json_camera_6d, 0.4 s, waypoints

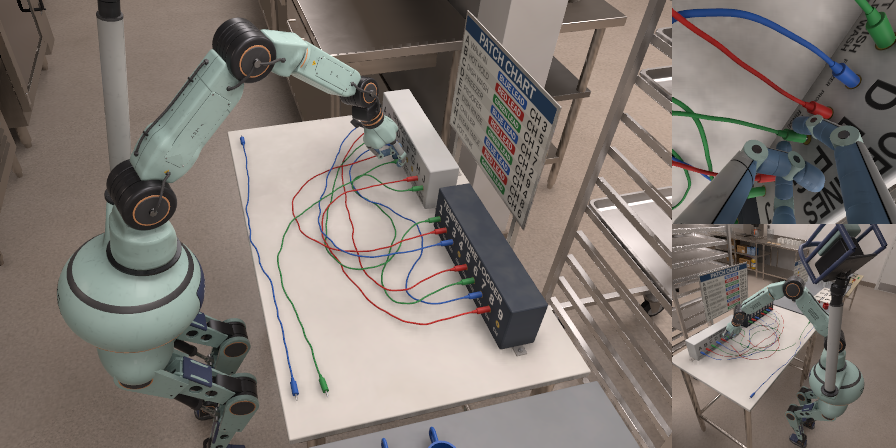R 156 -173 1623, 40 59 70, 88 -46 -12, 29, tips 0 28 103, 17 9 147, -17 9 147. Base. Camera 1037, 0 -73 -68
{"arm": {"position": [0.156, -0.173, 1.623], "rotation": [-0.244, -0.663, 0.708, 0.881, -0.456, -0.123], "gripper": 0.029, "thumb": [0.000, 0.028, 0.103], "index": [0.017, 0.009, 0.147], "middle": [-0.017, 0.009, 0.147]}, "base": [0.000, 0.000, 0.000]}

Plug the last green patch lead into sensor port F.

{"arm": {"position": [0.149, -0.170, 1.622], "rotation": [-0.236, -0.664, 0.709, 0.883, -0.452, -0.130], "gripper": 0.029, "thumb": [0.000, 0.028, 0.103], "index": [0.016, 0.010, 0.147], "middle": [-0.017, 0.009, 0.147]}, "base": [0.000, 0.000, 0.000]}
